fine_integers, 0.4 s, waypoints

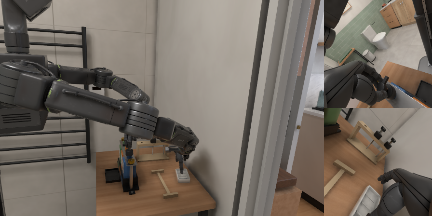R 632 -106 56, 8 2 -100, 38 92 5, 81, tips 13 -10 103, 20 89 104, 5 90 105, -8 34 55, -18 33 50. L 409 -62 177, -3 -1 -100, 55 84 -2, 14, tips 14 -25 105, 20 -52 106, 5 -51 105, -9 -36 47, -18 -35 43. Base. Camera 156 -821 517, 45 86 -23, 89 -45 4
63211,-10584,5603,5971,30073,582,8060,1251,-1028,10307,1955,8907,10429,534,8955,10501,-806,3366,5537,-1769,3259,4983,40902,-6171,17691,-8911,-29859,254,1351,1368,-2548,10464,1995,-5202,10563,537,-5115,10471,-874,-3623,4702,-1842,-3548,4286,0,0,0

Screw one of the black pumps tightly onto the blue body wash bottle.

63219,-10580,5580,5975,30079,580,8060,1256,-1039,10304,1957,8967,10370,531,8959,10496,-811,3365,5540,-1749,3260,4963,40811,-6329,17227,-16697,-26305,-42,1196,1333,-2473,10460,1931,-5252,10575,502,-5217,10472,-884,-3648,4684,-1811,-3550,4295,3,2,0
